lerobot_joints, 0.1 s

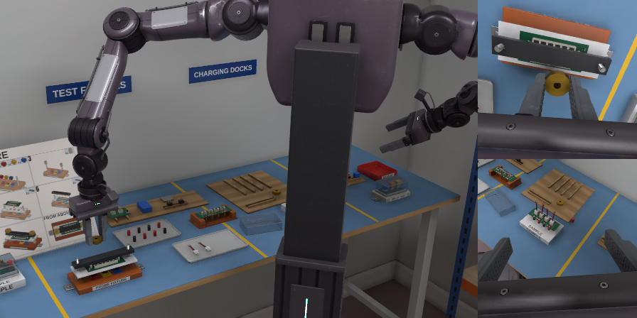R joints 1 82 -43 120 -20 21 -158, 347 -153 280, 21 83 -52, 97 -10 22, 110. L joints -21 83 -112 83 43 -1 145, -148 546 112, 0 0 -100, -79 61 0, 27. Torso joints 931. Base. Camera -1461 -111 922, 90 20 -38, 23 -97 2
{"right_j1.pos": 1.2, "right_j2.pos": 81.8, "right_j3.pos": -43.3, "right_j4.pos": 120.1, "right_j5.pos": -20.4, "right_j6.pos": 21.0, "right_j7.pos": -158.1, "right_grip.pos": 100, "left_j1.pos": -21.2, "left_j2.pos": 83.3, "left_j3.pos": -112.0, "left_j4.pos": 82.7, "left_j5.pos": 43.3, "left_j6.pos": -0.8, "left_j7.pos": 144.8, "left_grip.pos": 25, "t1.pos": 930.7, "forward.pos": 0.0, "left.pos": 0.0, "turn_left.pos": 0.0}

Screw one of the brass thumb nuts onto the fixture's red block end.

{"right_j1.pos": 1.2, "right_j2.pos": 81.7, "right_j3.pos": -43.3, "right_j4.pos": 120.0, "right_j5.pos": -20.5, "right_j6.pos": 21.0, "right_j7.pos": -158.2, "right_grip.pos": 100, "left_j1.pos": -22.1, "left_j2.pos": 75.9, "left_j3.pos": -120.4, "left_j4.pos": 70.5, "left_j5.pos": 51.3, "left_j6.pos": -0.9, "left_j7.pos": 158.3, "left_grip.pos": 17, "t1.pos": 931.3, "forward.pos": 0.0, "left.pos": 0.0, "turn_left.pos": 0.0}
